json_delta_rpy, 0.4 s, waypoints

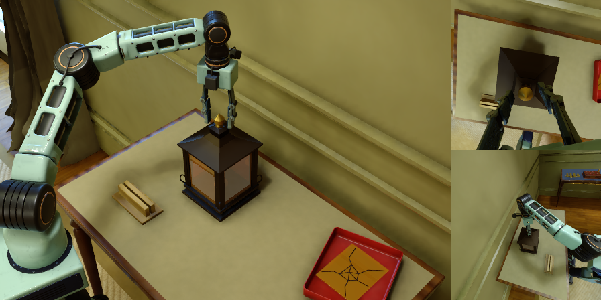R 589 126 302, 0 0 -100, 63 -78 0, 56. Base. Camera 0 -965 1285, 36 65 -66, 87 -50 -2

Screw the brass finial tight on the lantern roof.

{"arm": {"position": {"x": -3.1, "y": -0.6, "z": 38.5}, "rotation": {"roll": 1.3, "pitch": -4.7, "yaw": -0.1}, "grip": 0.52}}
